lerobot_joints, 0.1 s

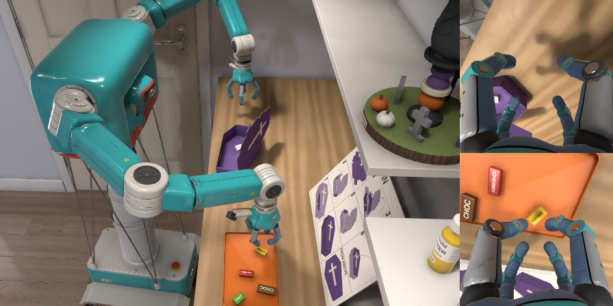R joints 70 56 -74 72 89 -79 -33, 551 -350 81, 0 0 -100, 45 90 0, 34, tips 0 -23 124, 23 0 123, 0 24 124, -23 0 123. L joints 100 67 -111 114 97 -59 -28, 420 276 120, 2 0 -100, -2 100 0, 70, tips 0 42 123, 41 0 124, 0 -42 123, -42 0 123. Torso joints 487. Base. Camera 558 -1050 998, -10 74 -66, 99 14 1
{"right_j1.pos": 70.4, "right_j2.pos": 55.7, "right_j3.pos": -73.8, "right_j4.pos": 72.3, "right_j5.pos": 88.6, "right_j6.pos": -79.2, "right_j7.pos": -33.2, "right_grip.pos": 27, "right_thumb_x.pos": 0.0, "right_thumb_y.pos": -23.4, "right_thumb_z.pos": 123.6, "right_index_x.pos": 23.4, "right_index_y.pos": 0.0, "right_index_z.pos": 123.5, "right_middle_x.pos": 0.0, "right_middle_y.pos": 23.9, "right_middle_z.pos": 123.7, "right_ring_x.pos": -23.3, "right_ring_y.pos": 0.0, "right_ring_z.pos": 123.0, "left_j1.pos": 99.8, "left_j2.pos": 66.9, "left_j3.pos": -111.1, "left_j4.pos": 114.0, "left_j5.pos": 97.4, "left_j6.pos": -59.1, "left_j7.pos": -28.1, "left_grip.pos": 56, "left_thumb_x.pos": 0.0, "left_thumb_y.pos": 41.6, "left_thumb_z.pos": 123.5, "left_index_x.pos": 41.5, "left_index_y.pos": 0.0, "left_index_z.pos": 123.6, "left_middle_x.pos": 0.0, "left_middle_y.pos": -41.8, "left_middle_z.pos": 123.1, "left_ring_x.pos": -42.2, "left_ring_y.pos": 0.0, "left_ring_z.pos": 123.2, "t1.pos": 487.3, "forward.pos": 0.0, "left.pos": 0.0, "turn_left.pos": 0.0}

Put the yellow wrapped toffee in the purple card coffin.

{"right_j1.pos": 70.5, "right_j2.pos": 55.6, "right_j3.pos": -73.8, "right_j4.pos": 72.0, "right_j5.pos": 88.7, "right_j6.pos": -79.3, "right_j7.pos": -33.4, "right_grip.pos": 27, "right_thumb_x.pos": 0.0, "right_thumb_y.pos": -23.5, "right_thumb_z.pos": 123.5, "right_index_x.pos": 23.5, "right_index_y.pos": 0.0, "right_index_z.pos": 123.4, "right_middle_x.pos": 0.0, "right_middle_y.pos": 24.0, "right_middle_z.pos": 123.6, "right_ring_x.pos": -22.6, "right_ring_y.pos": 0.0, "right_ring_z.pos": 123.0, "left_j1.pos": 99.8, "left_j2.pos": 66.9, "left_j3.pos": -111.0, "left_j4.pos": 113.9, "left_j5.pos": 97.4, "left_j6.pos": -59.2, "left_j7.pos": -28.1, "left_grip.pos": 56, "left_thumb_x.pos": 0.0, "left_thumb_y.pos": 41.6, "left_thumb_z.pos": 123.5, "left_index_x.pos": 41.4, "left_index_y.pos": 0.0, "left_index_z.pos": 123.7, "left_middle_x.pos": 0.0, "left_middle_y.pos": -42.2, "left_middle_z.pos": 123.1, "left_ring_x.pos": -42.2, "left_ring_y.pos": 0.0, "left_ring_z.pos": 123.1, "t1.pos": 487.3, "forward.pos": 0.0, "left.pos": 0.0, "turn_left.pos": 0.0}
